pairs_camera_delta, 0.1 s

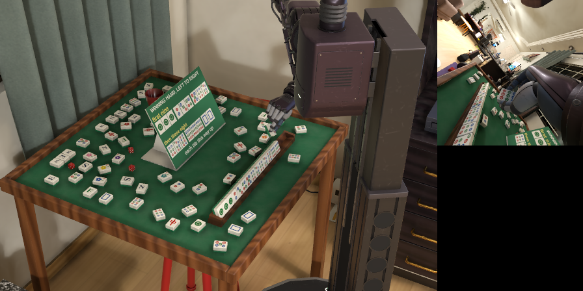R 164 -50 2170, -48 87 12, -34 -6 -94, 14, tips 13 20 104, 13 55 105, 6 38 52, -8 35 47, -18 35 43. Base. Camera 1367, 0 -82 -57

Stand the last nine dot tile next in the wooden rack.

position x=+19 y=-10 z=+51 rotation rx=+16.4 ry=+4.8 rz=+7.0 grip=-14 thumb thumb_x=+1 thumb_y=+17 thumb_z=-5 index index_x=+2 index_y=-17 index_z=-6 middle middle_x=+0 middle_y=+0 middle_z=+0 ring ring_x=+0 ring_y=-1 ring_z=+1 little little_x=+0 little_y=+0 little_z=+0 | base forward=+0 left=+0 turn_left=+0.0
